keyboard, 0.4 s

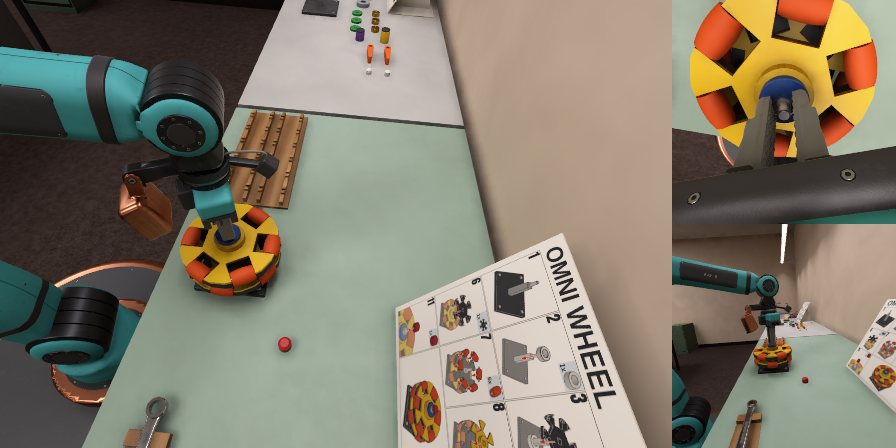R -160 462 336, 0 100 0, 36 0 -93, 16. Camera 581, 4 80 60, 100 -5 0

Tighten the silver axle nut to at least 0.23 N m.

> z15
